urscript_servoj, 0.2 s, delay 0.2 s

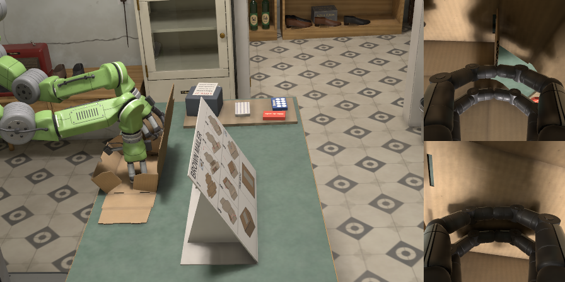R joints -19 12 43 39 39 -115 -47, 552 -30 -3, 0 2 -100, -25 97 2, 0, tips 18 -6 127, 18 5 127, -18 5 127, -18 -6 127. L joints -12 -12 58 61 20 -90 -51, 616 112 79, 53 1 -85, -1 100 0, 0, tips 19 9 130, 18 -4 128, -18 -6 130, -18 6 130. Torso joints 769. Base. Camera 928 -1497 949, -8 87 -49, 100 6 -6
servoj([-0.3338, 0.2032, 0.7498, 0.6873, 0.6789, -2.0008, -0.8273]) # right
rq_move(255) # right
set_thumb([0.018, -0.006, 0.127]) # right
set_index([0.018, 0.005, 0.127]) # right
set_middle([-0.018, 0.005, 0.127]) # right
set_ring([-0.018, -0.006, 0.127]) # right
servoj([-0.2102, -0.2129, 1.0158, 1.0582, 0.3459, -1.5728, -0.8908]) # left
rq_move(255) # left
set_thumb([0.019, 0.009, 0.130]) # left
set_index([0.018, -0.004, 0.128]) # left
set_middle([-0.018, -0.006, 0.130]) # left
set_ring([-0.018, 0.006, 0.130]) # left
set_torso([0.769])
set_base([0.000, 0.000, 0.0000])

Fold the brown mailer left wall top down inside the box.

servoj([-0.3331, 0.2160, 0.7309, 0.6764, 0.6725, -1.9865, -0.8333]) # right
set_thumb([0.018, 0.006, 0.121]) # right
set_index([0.018, -0.013, 0.116]) # right
set_middle([-0.018, -0.012, 0.115]) # right
set_ring([-0.018, 0.012, 0.116]) # right
servoj([-0.2418, -0.3862, 0.9586, 1.2400, 0.1753, -1.3015, -0.9369]) # left
set_thumb([0.019, -0.007, 0.120]) # left
set_index([0.018, 0.016, 0.114]) # left
set_middle([-0.018, 0.016, 0.114]) # left
set_ring([-0.018, -0.016, 0.114]) # left
set_base([0.000, 0.000, 0.0001])
